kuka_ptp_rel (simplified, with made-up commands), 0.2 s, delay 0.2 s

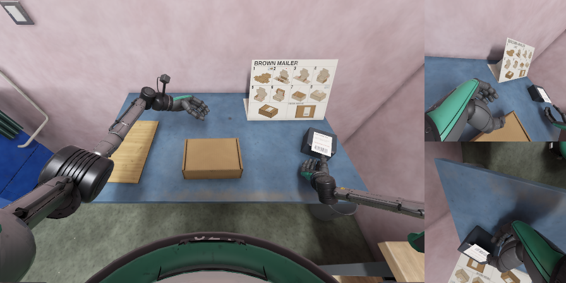R joints 35 67 -89 97 -17 -52 -59, 438 -441 894, 90 -44 0, -1 0 -100, 26, tips 15 26 124, 21 67 125, 4 68 125, -13 68 122, -27 70 109. L joints 46 12 -27 44 87 -62 0, 588 35 1011, -35 -81 -48, -94 29 19, 41, tips 15 -19 125, 21 -75 126, 4 -75 125, -13 -76 122, -28 -78 109. Torso joints 431. Base. Head 0 52. Camera 78 0 1484, 61 0 -79, 0 -100 0

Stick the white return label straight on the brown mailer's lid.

R: PTP_REL {A1 1.28, A2 -1.21, A3 0.64, A4 -3.42, A5 1.40, A6 2.91, A7 -1.40}
R: GRIP(26.6)
L: GRIP(41.1)
